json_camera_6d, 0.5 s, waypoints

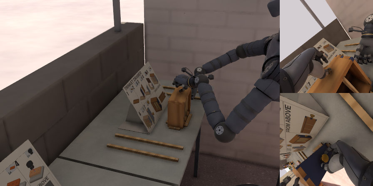R 279 25 1860, -36 43 -83, -29 79 54, 20, tips 12 23 124, 18 71 126, 7 45 69, -10 41 63, -21 40 56. L 226 -29 1732, -26 59 76, 50 76 -42, 9, tips 15 -30 124, 15 -64 125, 6 -44 74, -10 -40 66, -21 -39 59. Base. Camera 946, -3 -89 -45
{"right": {"position": [0.279, 0.025, 1.860], "rotation": [-0.887, -0.433, 0.162, -0.288, 0.791, 0.540], "gripper": 0.020, "thumb": [0.012, 0.023, 0.124], "index": [0.018, 0.071, 0.126], "middle": [0.007, 0.045, 0.069], "ring": [-0.010, 0.041, 0.063], "little": [-0.021, 0.040, 0.056]}, "left": {"position": [0.226, -0.029, 1.732], "rotation": [0.827, -0.269, 0.494, 0.497, 0.761, -0.418], "gripper": 0.009, "thumb": [0.015, -0.030, 0.124], "index": [0.015, -0.064, 0.125], "middle": [0.006, -0.044, 0.074], "ring": [-0.010, -0.040, 0.066], "little": [-0.021, -0.039, 0.059]}, "base": [0.000, 0.000, 0.000]}

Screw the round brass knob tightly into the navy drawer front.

{"right": {"position": [0.278, 0.025, 1.861], "rotation": [-0.884, -0.438, 0.161, -0.294, 0.791, 0.536], "gripper": 0.000, "thumb": [0.006, 0.043, 0.123], "index": [0.026, 0.051, 0.122], "middle": [0.007, 0.045, 0.069], "ring": [-0.010, 0.041, 0.063], "little": [-0.021, 0.040, 0.056]}, "left": {"position": [0.226, -0.023, 1.735], "rotation": [0.832, -0.268, 0.487, 0.494, 0.756, -0.429], "gripper": 0.022, "thumb": [0.015, -0.017, 0.126], "index": [0.015, -0.065, 0.125], "middle": [0.006, -0.043, 0.074], "ring": [-0.010, -0.040, 0.066], "little": [-0.021, -0.039, 0.060]}, "base": [0.000, 0.000, 0.000]}
